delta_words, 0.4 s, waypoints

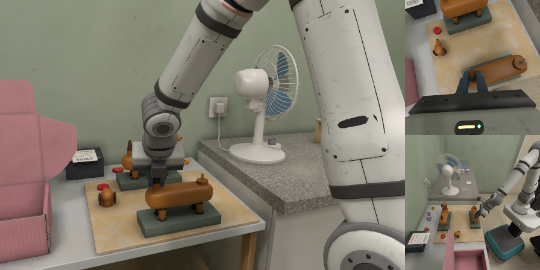R -96 314 704, -10 85 52, 98 1 18, 17. Camera 445, 1 26 96, 100 -5 0

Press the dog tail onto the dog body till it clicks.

R down 3 cw 1 close 16
